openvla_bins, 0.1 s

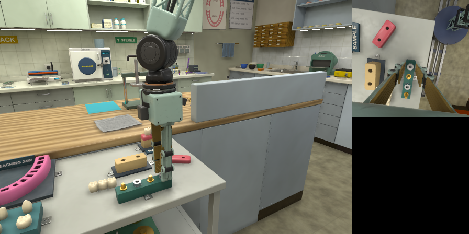R -40 158 640, 2 95 30, 45 26 -85, 40. Camera 408, -1 -95 -31

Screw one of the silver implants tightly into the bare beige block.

128 128 128 128 128 128 58
